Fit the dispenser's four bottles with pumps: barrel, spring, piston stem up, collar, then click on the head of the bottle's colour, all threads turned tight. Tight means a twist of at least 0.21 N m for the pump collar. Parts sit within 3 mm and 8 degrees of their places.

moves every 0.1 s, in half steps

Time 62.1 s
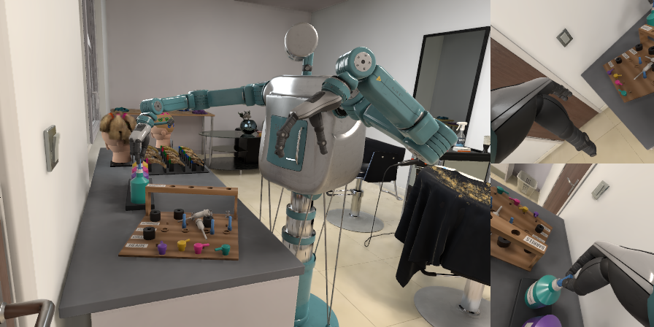C514 R405573542498600495475494403000t515536624i516555626m507545562e448519628 L535534432500600500593500536096t515512623i521394624m504394625e616526447

R499508502
R499514502
R500516500
R500516500
hold
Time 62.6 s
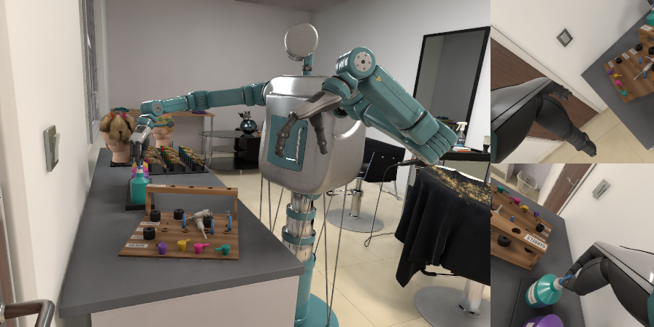C514 R405575542498600495475494403000t515536624i516554626m507545562e448520628 L535533432500600500593500536096t515512623i521394624m504394625e616526447

hold
hold
R500506500t502509497i501491497
R500498500t501503499i501497499
R500486500t500499500i500501500
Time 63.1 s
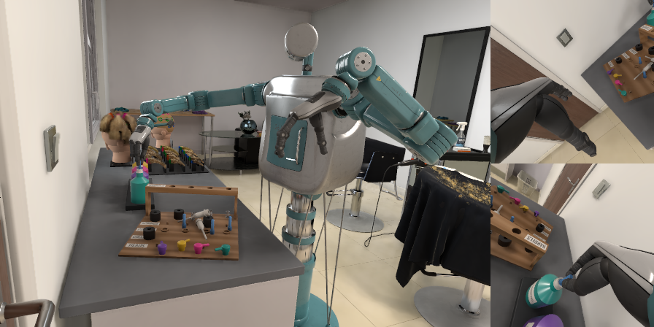C514 R405574542498600495475495403000t515535624i516555626m507545562e448520628 L535534432500600500593500536096t515512623i521394624m504394625e616526447

R501474503t500499500i500501500
R501470503t500498500i500502500
R502476501t500498500i500502500
Rt500497500i499504500
R500496500i499505500m500500502
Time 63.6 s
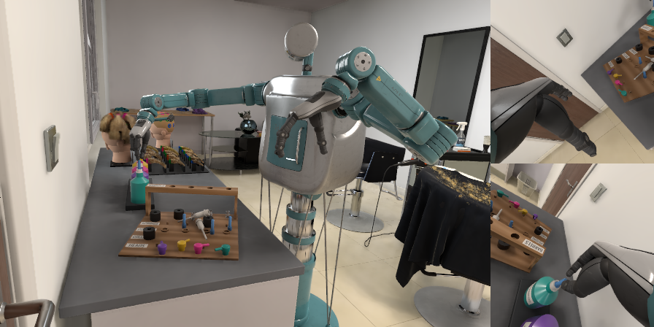C514 R406569542498600495475495403006t515532624i516559626m507545562e448517629 L535534432500600500593500536096t515512623i521394624m504394625e616526447

Rt501500500m500499505
Rm500499508
Rt500503500i500495499m500499510
R498500499t500505500i501493499
Ri501494500
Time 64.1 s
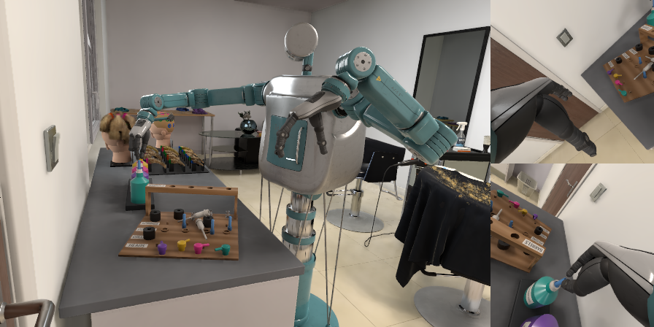C514 R405569542498600495475495403000t515535624i516557625m507543574e448517629 L535534432500600500593500536096t515512623i521394624m504394625e616526447

R498502499t500504500i500496500
Rt500504500i500496500
R501504498t500504500i501495500
R500508500t500504500
R500512500t500504500
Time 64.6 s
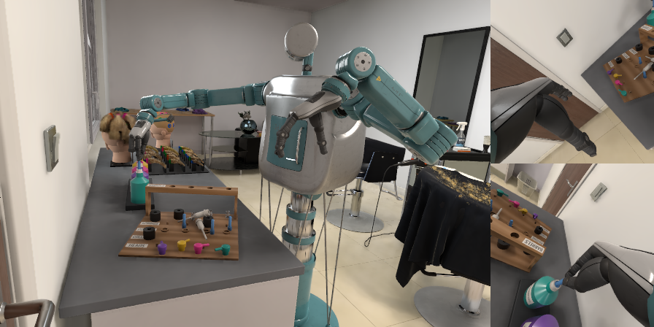C514 R405570542498600495475495403000t515539624i517552626m507544574e448518628 L535534432500600500593500536096t515512623i521394624m504394625e616526447

R500514500t500502499i500497499
R499518502t501506497i501492497m500500498
R499524502m500500497
Rm500500497
R500522504m500500497
hold
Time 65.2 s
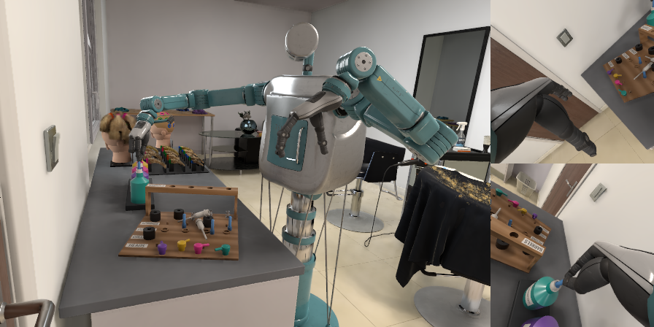C514 R405570542497600494475493403000t515539624i517550625m507544570e448519628 L535534432500600500593500536096t515512623i521394624m504394625e616526447

Rm500500497
R500518504
R500502504
R500486504
R499484502
R500488500t500508498i501493498m500500499
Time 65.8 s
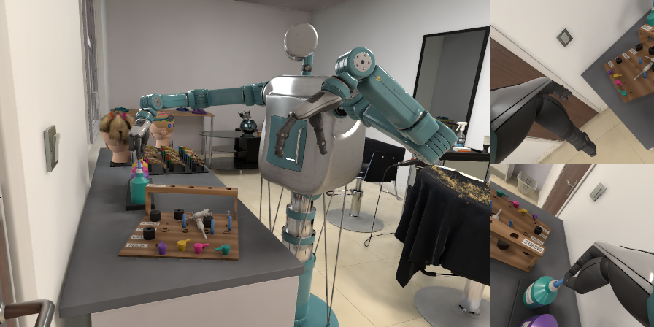C514 R405568542498600495475495403000t515539624i517550625m507544568e448518629 L534534432500600500593500536096t515512623i521394624m504394625e616526447

Rt501509498i502492497m500501498
Rt501510497i502491496m500501498
R502500501500498500500i501490496m500500498
R510498498498492504500t501504498i500496498m500499501
R522500498499486506500t500495500i499507500m500499505
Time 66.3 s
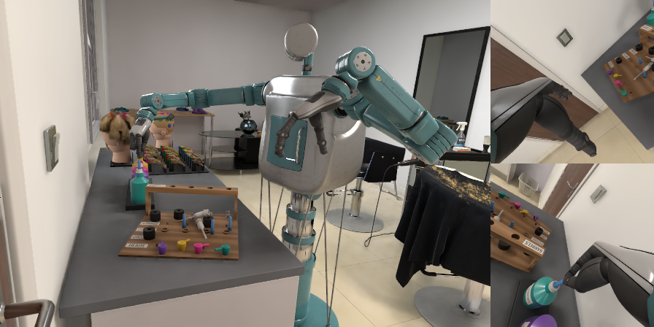C514 R406568542497600494477494403000t515540624i517551625m507544566e448518629 L535533432500600500593500536096t515512623i521394624m504394625e616526447

R533508497499476511500t500489500i498514500m500499507
R542518498497470514500t500489501i498514501m499500506
R547522498497466514500m499500502e506506519
R548520496497466514500i500504500m500500502
R545520497497466514500m500500501
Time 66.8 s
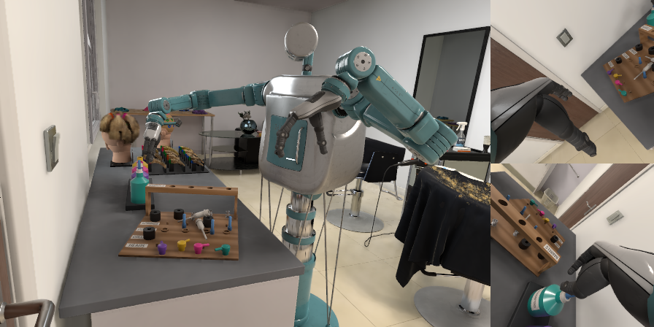C514 R416571541487599490505491401010t515529625i515565626m506543573e450519633 L535533432500600500593500536096t515512623i521394624m504394625e616526447

R545522497497466514500
R545522497497466514500
R547522498497466514500
R547522498495466513500
R547522498495466513500
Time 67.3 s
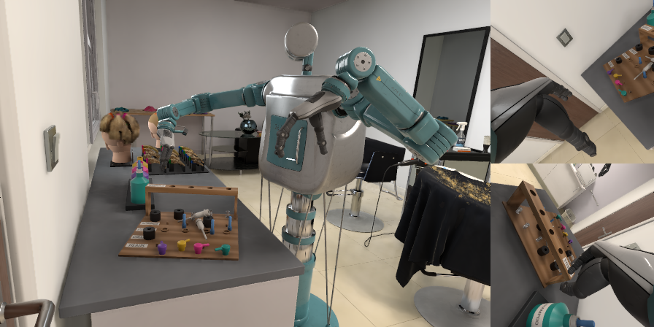C514 R428577540478596481537491408011t515528625i516565625m506543574e451523636 L535534432500600500593500536096t515512623i521394624m504394625e616526447

R546522500493466512500
R546522500493464512500
R545522497492464511500
R548522496492466511500
R547524498490466510500
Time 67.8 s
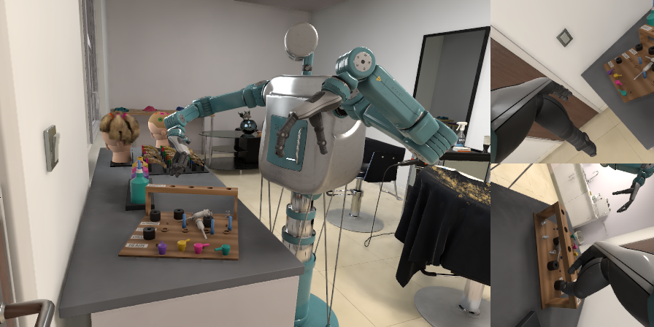C514 R439582538475592469563491423011t515528625i516565625m506543574e453528638 L535533432500600500593500536096t515512623i521394624m504394625e616526447

R544522499488466510500e505514503
R544522499488466510500
R544522499488466510500
R544524499489466508500
R541522499487466507500
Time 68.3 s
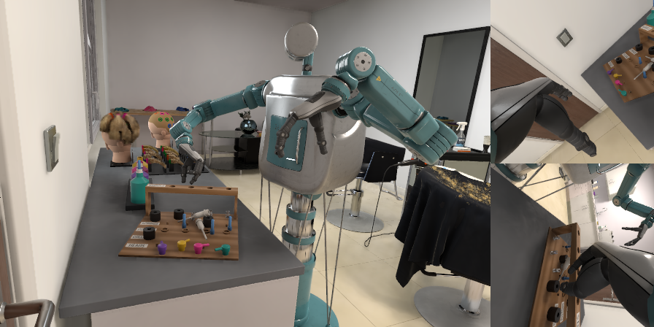C514 R452588537479585452585491448011t515528625i516565625m506543574e455533638 L535534432500600500593500536096t515512623i521394624m504394625e616526447

R541522499487464507500
R542522498485466508500
R542522498485466508500
R542522498486466506500
R540522497487466507500
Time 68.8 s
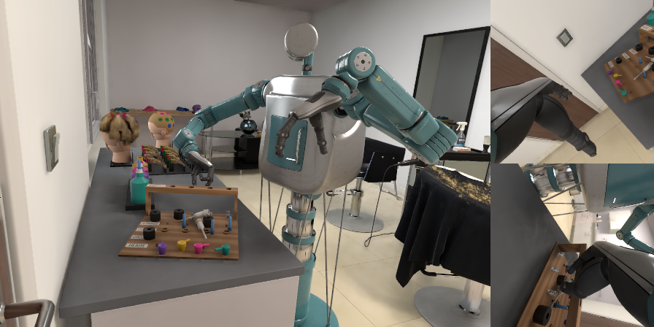C514 R465594536493576435598493482011t515528625i516565625m506543574e457540636 L535533432500600500593500536096t515512623i521394624m504394625e616526447

R539524496487466507500e502518479
R534530487486466504500
R526534477487468502500
R514532474490476502500
R506524476493486501500
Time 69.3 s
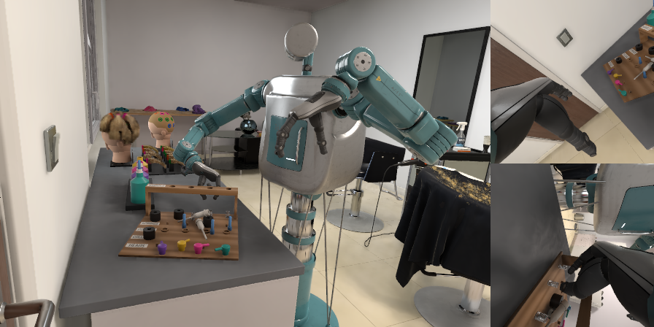C514 R473602531511568427599496511011t515528625i516565625m506543574e458547626 L535534432500600500593500536096t515512623i521394624m504394625e616526447

R503514486497494501500
hold
hold
hold
hold
R501508489
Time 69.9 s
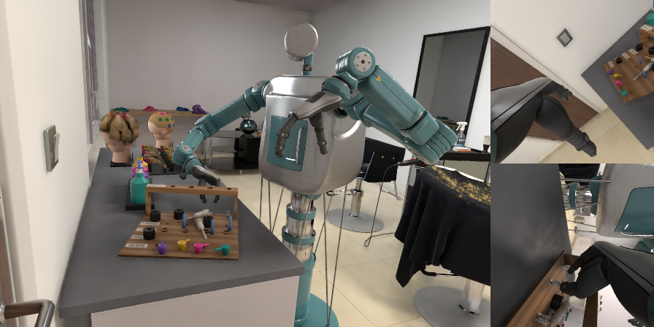C514 R474604529512567427599497514011t515528625i516565625m506543574e459548624 L535534432500600500593500536096t515512623i521394624m504394625e616526447

R502518479
R504526471
R504526471t500504500i500498500
R504522475t500506500i500496500
R503518481t500506500i500496500
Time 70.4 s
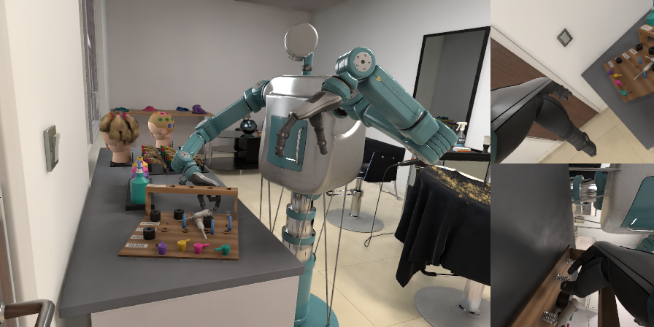C514 R474609523513567427599497514008t515531625i516564625m506543574e461552616 L535534432500600500593500536096t515512623i521394624m504394625e616526447

R501510489t500506500i500496500
Rt500505500i500496500
R500500500500500500500t500505500i500495500
Rt500503499i500497499
Rt500506497i501494497m500500498
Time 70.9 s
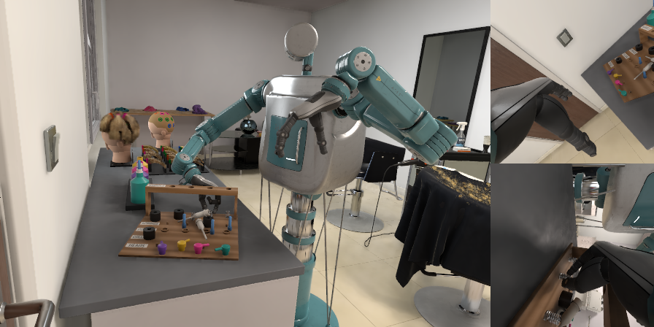C514 R475610521513567427599497514001t515536625i515560626m506543574e461552614 L535533432500600500593500536096t515512623i521394624m504394625e616526447

Rt501510496i502490496m500500497
Rm500500497
Rt501510497m500500497
Rm500500497
Rm500500497
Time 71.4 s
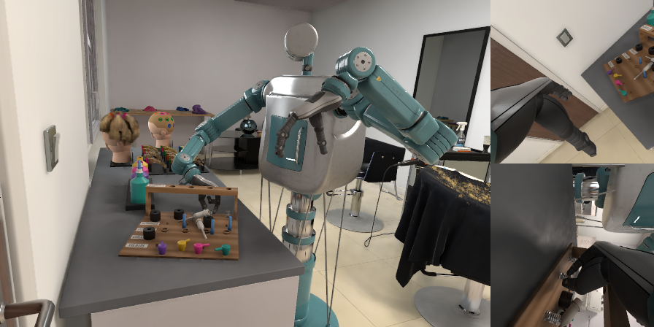C514 R475611521513567427599496514000t515537624i516559625m506544569e461553614 L535534432500600500593500536096t515512623i521394624m504394625e616526447

R499498502m500500497
R498488504
R495476509m500500497
R477466522502504501500e482474529
R456462535504510502500m500500497e479466543
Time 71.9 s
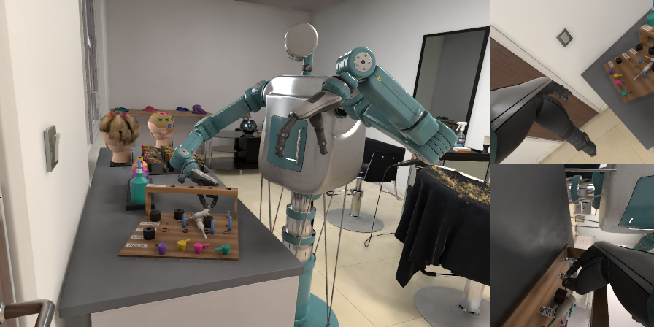C514 R471605525510568427599497512000t515537624i516559625m506544565e459550617 L535534431500600500593500536096t515512623i521394624m504394625e616526447

R433458544505518503500e482462551
R419456545507522504500
R413456544507524504500m500501499
R413458544509524505500
R410456545509524505500
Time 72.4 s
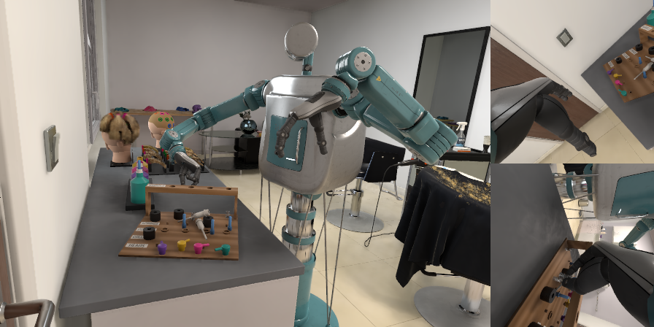C514 R451595536495572431600500493000t515537624i516559625m506545563e456540631 L535534432500600500593500536096t515512623i521394624m504394625e616526447

R410456545507524504500e492460536
R411456543507524504500e491460529
R411456543509524505500
R411456543509524505500
R411458543510526503500
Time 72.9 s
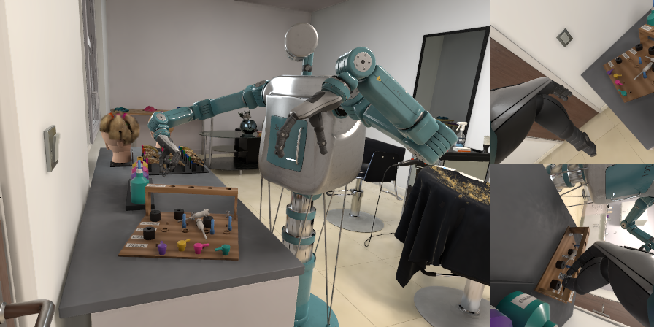C514 R424582550476577441595506469000t515537624i516559625m506545563e454530638 L535534432500600500593500536096t515512623i521394624m504394625e616526447

R411456543508526502500
R411458543508524502500
R416460541510522503500
R425464535508520502500e489472487
R447478524505516503500
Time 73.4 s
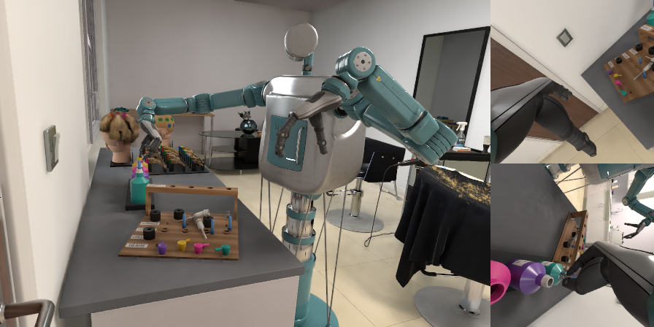C514 R402571561464580453586510450000t515537624i516559625m506545563e452524637 L535533432500600500593500536096t515512623i521394624m504394625e616526447

R469494515504510502500
R486502509
hold
hold
hold
hold
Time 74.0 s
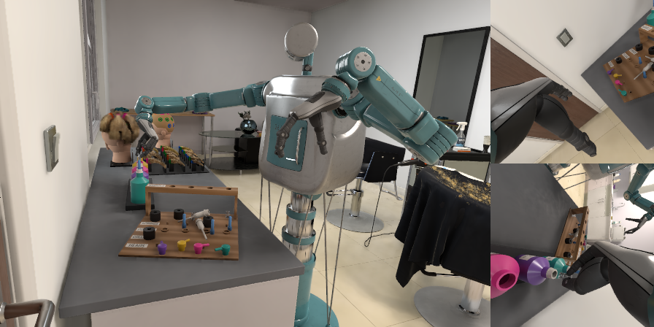C514 R399571563462581455585511448000t515537624i516559625m506545563e451523636 L535534432500600500593500536096t515512623i521394624m504394625e616526447

R501508498
R500516496
R500518496
R501514498
R500510500
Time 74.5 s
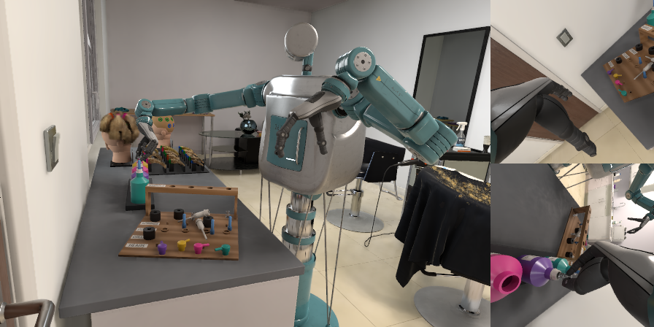C514 R399575562462581455585511448000t515537624i516559625m506545563e451524635 L535534432500600500593500536096t515512623i521394624m504394625e616526447

R500508500
R499506497
R500504496
R500502496
R502502496497500501500
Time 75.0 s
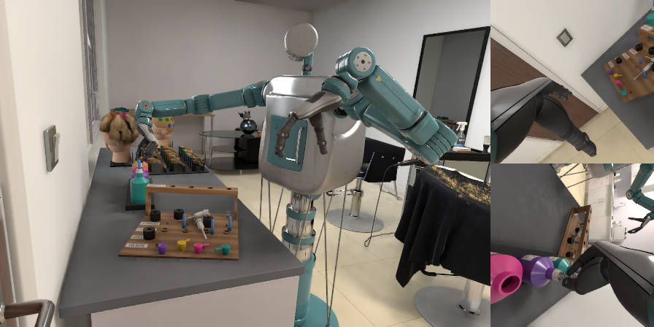C514 R399576562462581455585511448000t515537624i516559625m506545563e451525635 L535534432500600500593500536096t515512623i521394624m504394625e616526447

R501504503487500500500
R500508509473500499500t502510497
R500508513465500497500
R500508513467500498500
R498504508479500500500
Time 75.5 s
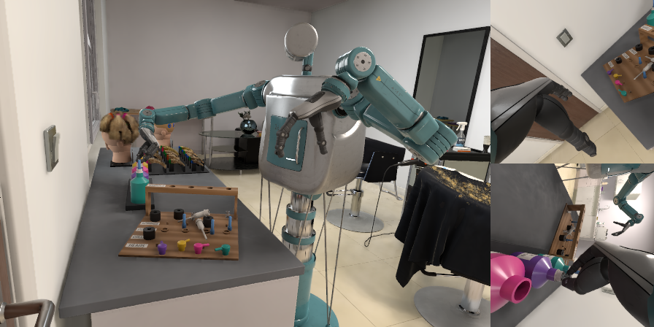C514 R400577563463568437585497447000t516537624i516559625m506545563e454530639 L535534432500600500593500536096t515512623i521394624m504394625e616526447

hold
hold
hold
R500504500
R500508500
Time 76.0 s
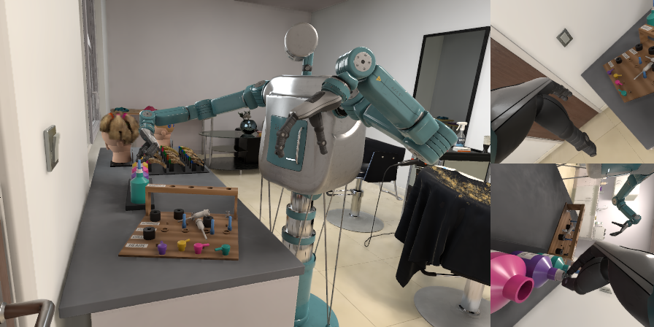C514 R399578563462567436585497447000t516537624i516559625m506545563e454531639 L535534432500600500593500536096t515512623i521394624m504394625e616526447

hold
R500502500
hold
hold
Rt500505499i500496499
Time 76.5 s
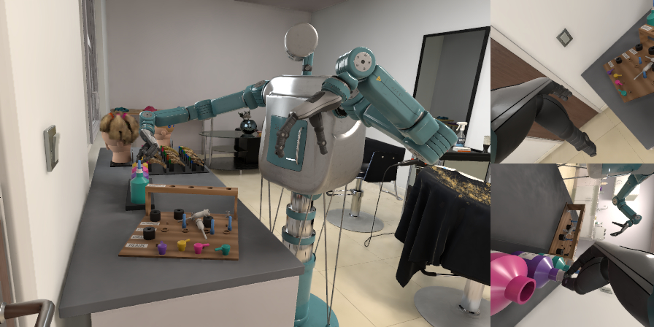C514 R399578563462567436585497447000t516537624i516560625m506545563e454531639 L535534432500600500593500536096t515512623i521394624m504394625e616526447

Rt501500500i500499500
Rt500499500i500501500
Rt500498500i500501500
Rt500498500i500502500
Rt500497500i500503500
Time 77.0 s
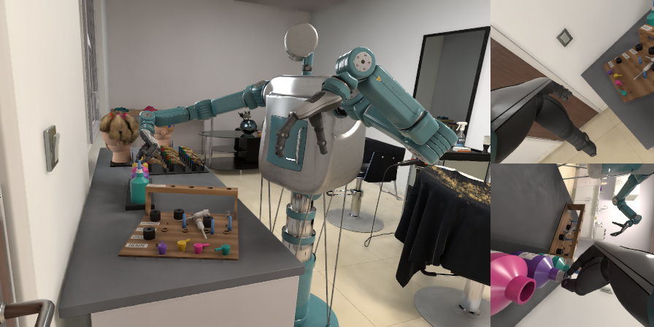C514 R399578563462567436585497447004t516534624i516562625m506545563e454531639 L535534432500600500593500536096t515512623i521394624m504394625e616526447

Rt500496500i500504500
Rt501496500i500501500
Rt500496500m500500502
Ri499500500m500499506
Rm500497505
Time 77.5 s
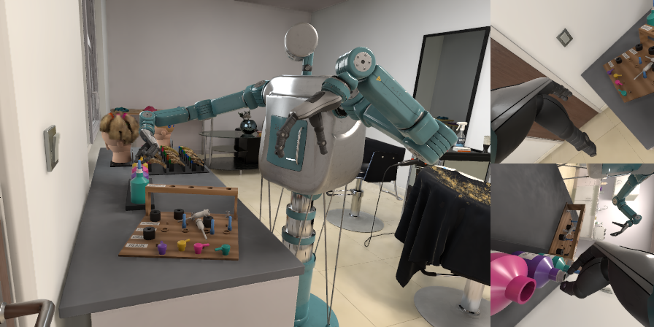C514 R399578563462567436585497447010t516529624i515564625m506544567e454531639 L535534432500600500593500536096t515512623i521394624m504394625e616526447

Ri499501500m500499506
Ri500501500m500501504
Rm500501504
hold
R503492499m500500502
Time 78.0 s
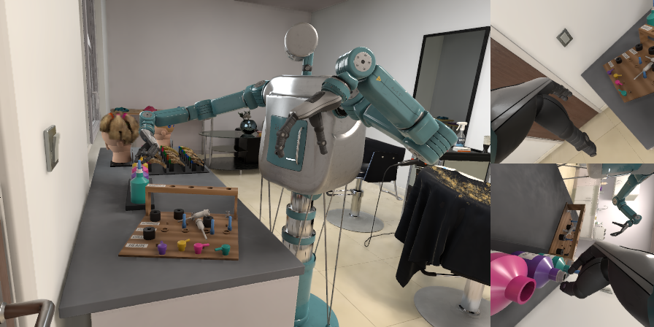C514 R399578563462567436585497447011t516529624i515566625m507543572e454531639 L535534432500600500593500536096t515512623i521394624m504394625e616526447

R505478496m500500502
R519470481503506495500t500502500i500498500
R546474457507516490500t500506499i501494499m500500499e502480526
R568480437512524486500t500502500i500499500m499500500e504476527
R578484426513526484500t500499500i499500500e498478512
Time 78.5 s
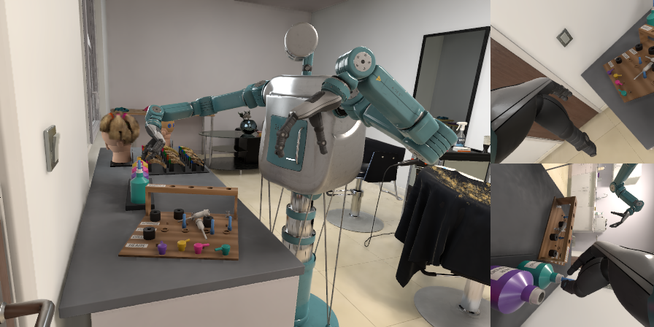C514 R410572553460574446577495436006t516532624i516563625m506543573e455527644 L535533432500600500593500536096t515512623i521394624m504394625e616526447

R583486422514526483500m500500501
R584488420515528481500
R584490420515528481500
R584496420515528481500
R583502422513528480500
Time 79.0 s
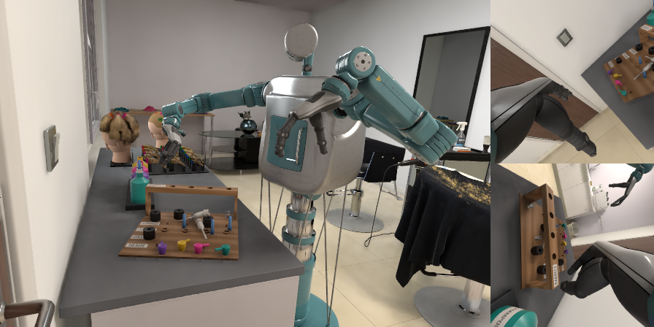C514 R432571532462586467557494418008t516530624i515563625m506543574e451522637 L535533432500600500593500536096t515512623i521394624m504394625e616526447

R580508423511530479500
R580514423510530478500e487504423
R577520423509528480500
R576526425509528480500
R575532427508530477500
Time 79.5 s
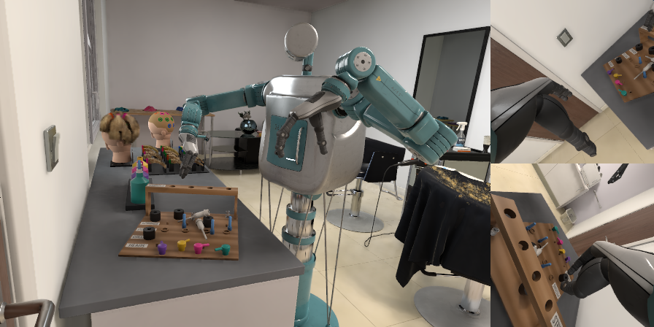C514 R453576512473595483533493406008t516530624i515563625m506543574e448525616 L535534432500600500593500536096t515512623i521394624m504394625e616526447

R575534427506530476500
R575538427505528478500
R575540429503528477500
R574540431503528477500
R566544436504528480500e542536425
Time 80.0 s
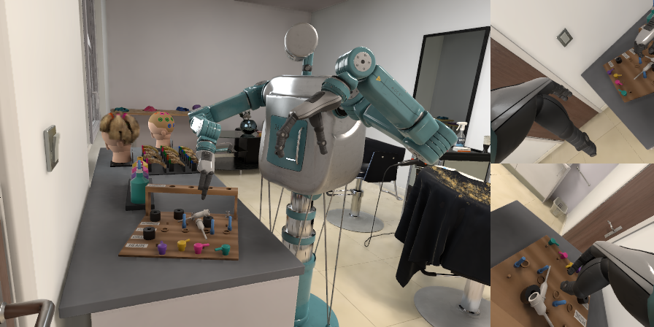C514 R474587493491599493505493400008t516530624i515563625m506543574e456537592 L535534432500600500593500536096t515512623i521394624m504394625e616526447

R553554447503526481500
R535554464501518485500
R515546485500510491500
R504528497
R499512502
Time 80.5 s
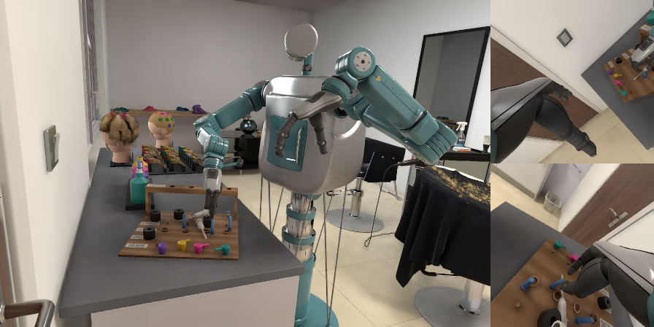C514 R480598487500600495493495400008t516530624i515563625m506543574e463544583 L535533432500600500593500536096t515512623i521394624m504394625e616526447

hold
R500500500
hold
R500500500
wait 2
R500510500498502499500
R500520500
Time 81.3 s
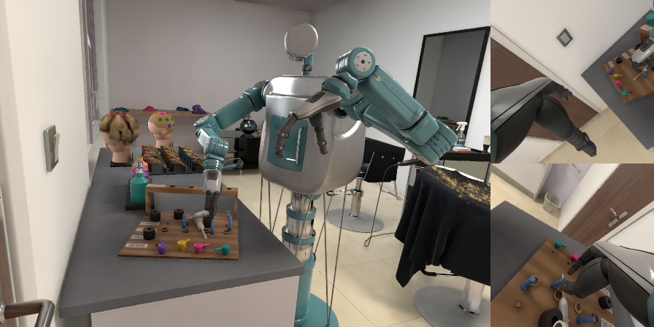C514 R480600487500600494492494400008t516530624i515563625m506543574e464545584 L535534432500600500593500536096t515512623i521394624m504394625e616526447

R500526500
R503526499t499503500i500498500
R503524499t500505500i501495500
R500518500
Rt500504500i501495500
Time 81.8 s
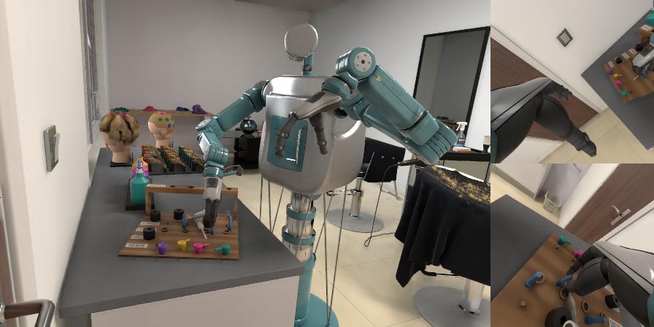C514 R480605487500600494492494400002t515534624i516559625m506543574e466548584 L535534432500600500593500536096t515512623i521394624m504394625e616526447

R500504500t500504500i500495500
Rt499504500i500495500
Rt500502499i500498499
Rt501506498i501494498m500500498
Rt502510496i502490496m500500497
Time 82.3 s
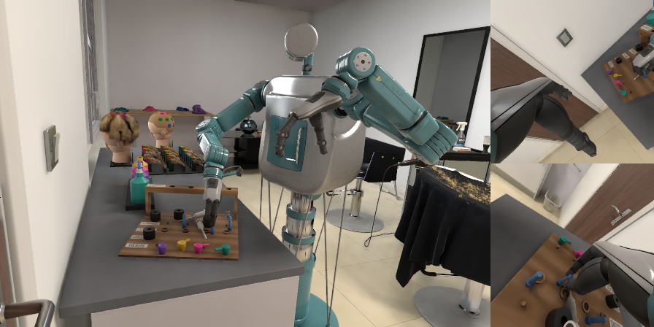C514 R480606486500600494492494400000t515536624i516556625m506543573e466548584 L535534432500600500593500536096t515512623i521394624m504394625e616526447

Rt501511496i502489496m500500497
Rt501512496i502488496m500500497
Ri502489496m500500497
Rm500500497
R499498502m500500497
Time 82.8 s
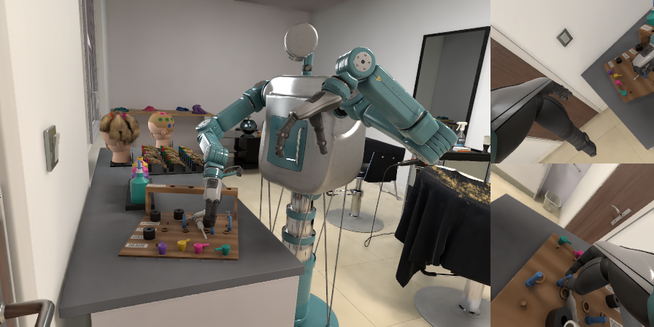C514 R480606486500600494492494400000t515537624i517556625m507543569e466548584 L535534432500600500593500536096t515512623i521394624m504394625e616526447

R496484503
R493468505m500500497
R475454521503502499500
R455442537504504497500m500500497e461462536
R440434549505504496500e454454548
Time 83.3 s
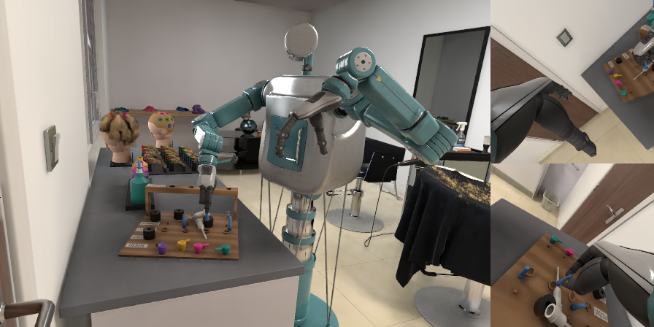C514 R473594492501600495490496401000t515537624i517556625m507544564e461543588 L535534432500600500593500536096t515512623i521394624m504394625e616526447

R437432555505504496500e456454552
R436432556505504496500m500501499
R434430555507504495500
R434432555507504495500
R434432555505504496500
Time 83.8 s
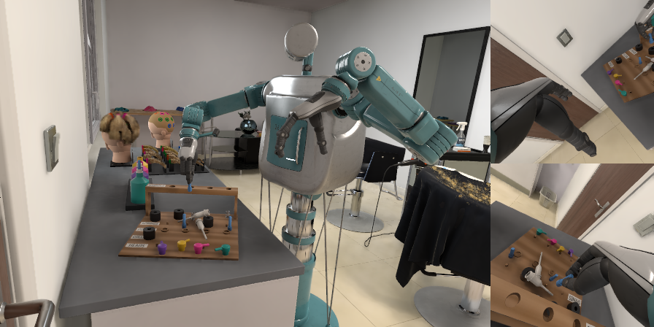C514 R458578506504600500487500401000t515537624i517556625m507545563e451531603 L535534432500600500593500536096t515512623i521394624m504394625e616526447

R433436557505504496500
R429440560507504495500
R426448562507504495500
R425456564506504494500
R421466567505504496500e495474543
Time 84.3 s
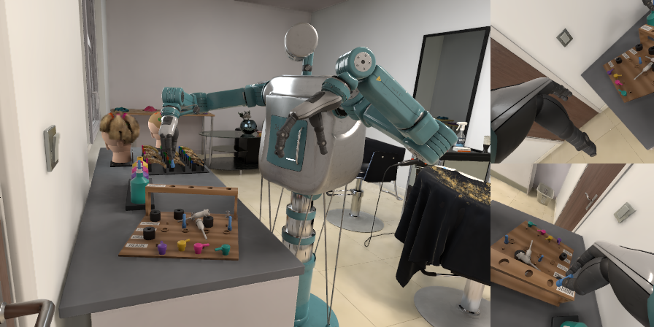C514 R437562525510599504483506402000t515537624i517556625m507545563e448523616 L535534432500600500593500536096t515512623i521394624m504394625e616526447

R419476570506504497500e497474539
R417484571506504497500t502511497
R417492571505504496500
R417498571506504494500
R417504571507504495500
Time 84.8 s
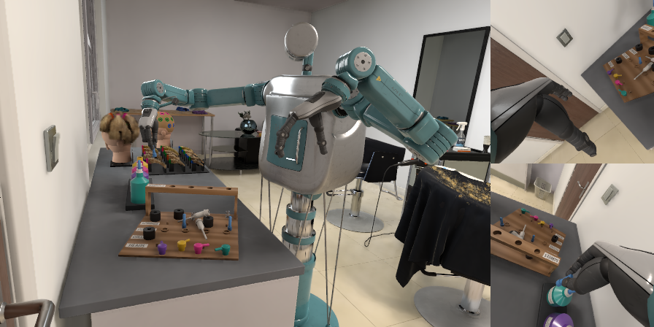C514 R415559545514599509480511403000t516537624i517556625m507545563e448519625 L535534432500600500593500536096t515512623i521394624m504394625e616526447

R417506571506504497500
R420508568505504498500
R430520558504504497500
R446534546505504496500
R470540527
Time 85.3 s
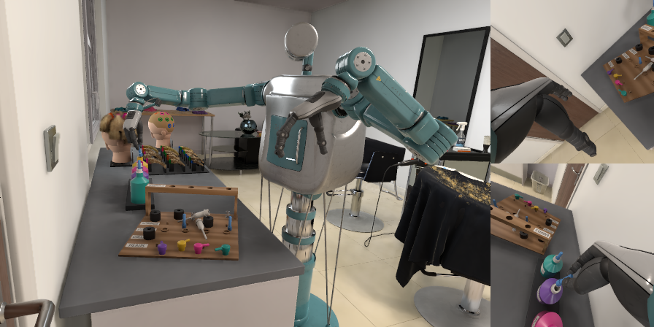C514 R398564561519597512477516404000t516537624i517556625m507545563e447518622 L535534432500600500593500536096t515512623i521394624m504394625e616526447

R489534508
R500520500502502501500
hold
R500500500
hold
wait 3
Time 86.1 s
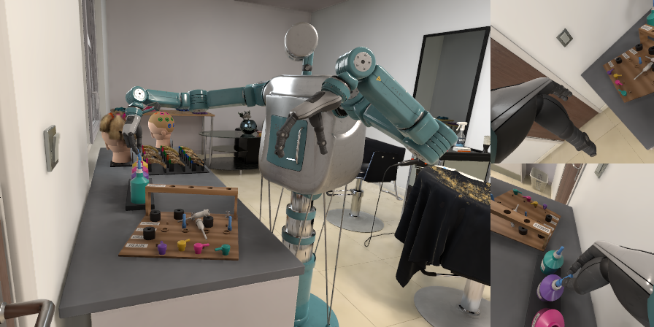C514 R397568561519597513476517404000t516537624i517556625m507545563e448520622 L535534432500600500593500536096t515512623i521394624m504394625e616526447

R498506499
R496512498501498503500
R496514498
R498512499500500500500
R500510500
